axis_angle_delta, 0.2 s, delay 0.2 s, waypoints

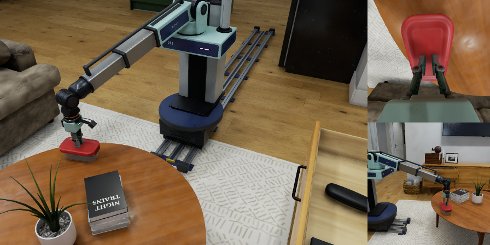R 814 -195 477, 0 0 -100, 98 22 0, 14. Camera 1545 657 1333, -74 -34 -59, -42 91 1

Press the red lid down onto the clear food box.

position: 0.0 0.0 1.1; rotation: -0.33 0.94 -0.11 0.2; gripper: 1.9
